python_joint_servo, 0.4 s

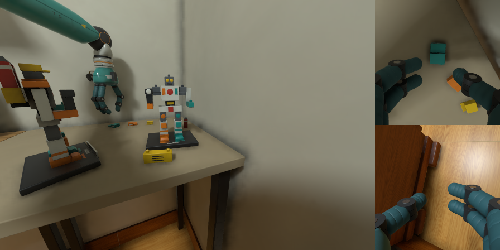R joints 41 -11 146 43 86 23 89, -127 -243 275, -62 -1 -78, 52 74 -42, 25, tips 0 -22 145, 12 21 147, -12 21 147. L joints 121 85 -104 76 -71 77 14, 569 447 854, 0 0 -100, 100 1 0, 36, tips 0 27 146, 12 -26 147, -12 -26 147. Torso joints 370. Base. Head 16 17. Camera 183 26 938, 92 27 -29, 28 -96 0
right.servo_j([0.718, -0.199, 2.552, 0.757, 1.500, 0.410, 1.545])
right.gripper.move(0.025)
right.move_thumb(0.000, -0.022, 0.145)
right.move_index(0.012, 0.021, 0.147)
right.move_middle(-0.012, 0.021, 0.147)
left.servo_j([2.109, 1.480, -1.810, 1.333, -1.236, 1.341, 0.238])
left.gripper.move(0.036)
left.move_thumb(0.000, 0.027, 0.146)
left.move_index(0.012, -0.026, 0.147)
left.move_middle(-0.012, -0.026, 0.147)
torso.move(0.370)
base.move(0.000, 0.000, 0.000)
head.move(0.283, 0.299)

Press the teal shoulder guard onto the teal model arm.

right.gripper.move(0.026)
right.move_thumb(0.000, -0.021, 0.146)
left.servo_j([2.086, 1.474, -1.812, 1.337, -1.241, 1.314, 0.245])
left.gripper.move(0.037)
left.move_middle(-0.012, -0.027, 0.147)
head.move(0.282, 0.300)
